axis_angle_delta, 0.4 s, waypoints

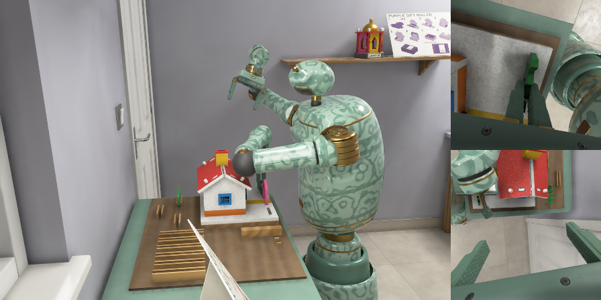R 353 -226 1200, 38 28 -88, 89 14 42, 110. L 299 -99 870, 0 0 -100, -100 1 0, 7. Base. Camera 566 1457 1479, -8 -96 -28, -100 9 -3

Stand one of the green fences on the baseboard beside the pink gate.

right position: 0.0 0.0 0.0; gripper: 11.0
left position: 0.0 0.0 0.0; rotation: 0.02 0.06 -1.00 0.5; gripper: 2.0
base: 0.0 0.0 0.0
